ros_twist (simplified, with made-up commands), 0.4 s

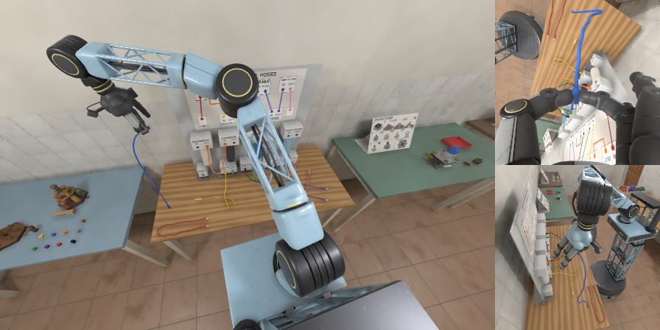R 672 441 1458, 6 -22 -97, 96 29 0, 7, tips 0 -18 159, 30 94 177, 0 12 162, -30 95 176. Base. Head -16 50. Camera 14 182 1888, 62 -18 -77, -28 -96 0

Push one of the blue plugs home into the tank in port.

twist: {linear: {x: 0.000, y: 0.000, z: 0.000}, angular: {x: 0.00, y: 0.00, z: 0.00}}
gripper: {position: 0.000}
thumb: {thumb_x: 0.000, thumb_y: 0.000, thumb_z: 0.000}
index: {index_x: 0.000, index_y: 0.000, index_z: 0.000}
middle: {middle_x: 0.000, middle_y: 0.000, middle_z: 0.000}
ring: {ring_x: 0.000, ring_y: 0.000, ring_z: 0.000}
cmd_vel: {linear: {x: 0.000, y: 0.000}, angular: {z: 0.000}}
head: {pan: 0.00, tilt: 0.00}
